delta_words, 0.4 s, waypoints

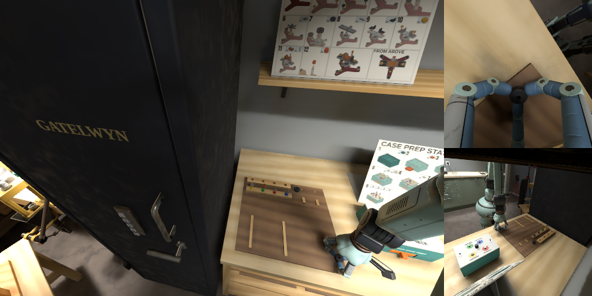R 418 693 195, 0 100 -1, -99 0 -12, 23, tips 0 -20 133, 17 10 133, -17 10 134. Base. Camera 1567, 0 65 76, 100 0 0

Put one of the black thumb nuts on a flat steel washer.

R up 3 close 17t500505496i493496495m509495494 B500500500
